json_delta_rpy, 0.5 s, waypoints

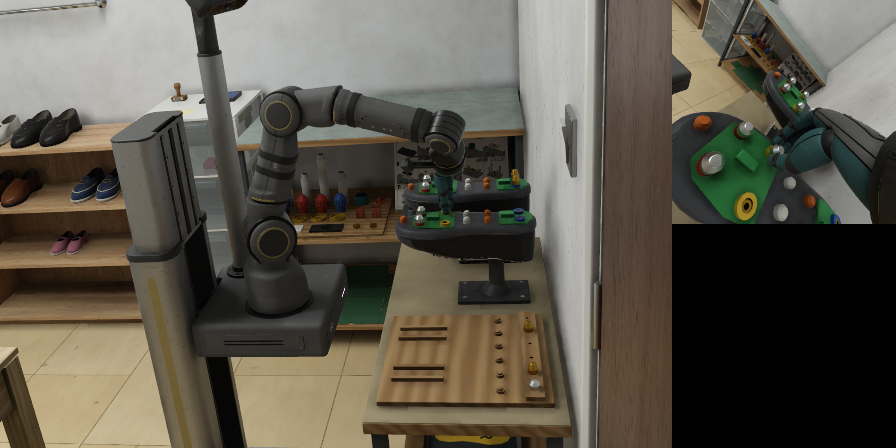R 421 64 190, 0 0 -100, 0 100 0, 11, tips 13 28 105, 21 51 105, 5 51 105. Base. Camera 515 -1448 790, -20 90 -38, 98 17 -11

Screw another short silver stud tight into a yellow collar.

{"arm": {"position": {"x": 0.0, "y": 0.4, "z": -0.1}, "rotation": {"roll": 0.0, "pitch": 0.0, "yaw": -0.8}, "grip": 0.00, "thumb": {"thumb_x": 2.0, "thumb_y": 23.5, "thumb_z": -10.0}, "index": {"index_x": -2.0, "index_y": -11.1, "index_z": -4.0}, "middle": {"middle_x": 0.0, "middle_y": -10.0, "middle_z": -5.0}}, "base": {"forward": 0.1, "left": 0.1, "turn_left": 0.0}}
